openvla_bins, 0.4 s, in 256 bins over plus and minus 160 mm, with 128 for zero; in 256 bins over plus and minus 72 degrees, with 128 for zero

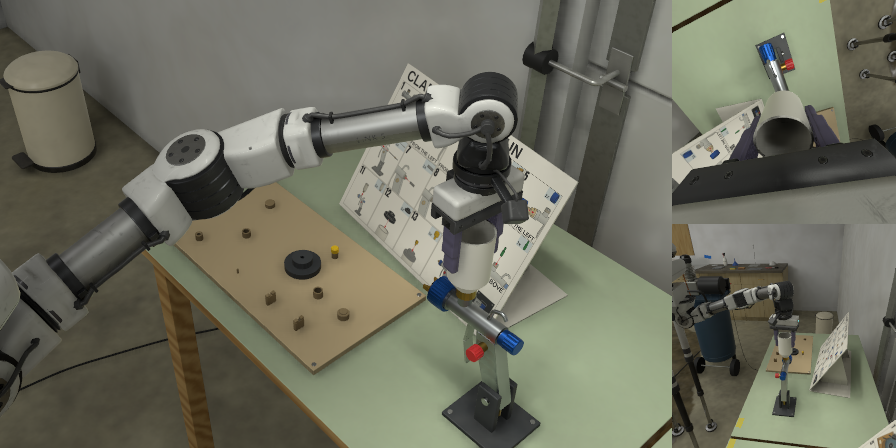R 178 37 1117, 1 76 65, -83 37 -42, 57. Base. Camera 1030, -1 -76 -65

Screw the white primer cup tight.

128 128 128 128 127 128 118 128 128 128
